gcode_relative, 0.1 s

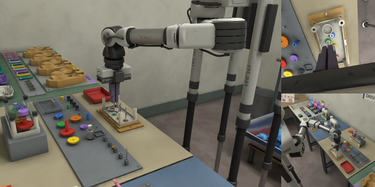R 635 -15 69, 0 0 -100, -100 0 0, 2. Base. Camera 1036 792 457, -50 -78 -38, -85 53 3

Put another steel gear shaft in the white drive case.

G91 G1 X-0.1 Y-0.2 Z-1.2 A0.0 B0.0 C0.0 S0.0
